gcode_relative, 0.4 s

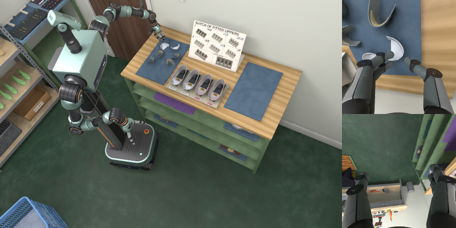R 361 -253 201, 37 0 -93, 26 96 10, 126, tips 0 -75 146, 12 74 147, -12 74 147. L 294 677 81, 21 -13 -97, -82 52 -25, 22, tips 0 20 145, 12 -18 147, -12 -19 147. Base. Camera 917 -906 1726, -21 46 -86, 97 19 -14

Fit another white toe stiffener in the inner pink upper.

T2 G91 G1 X0.8 Y-0.1 Z-1.4 A-0.2 B-0.1 C-0.4 S21.9
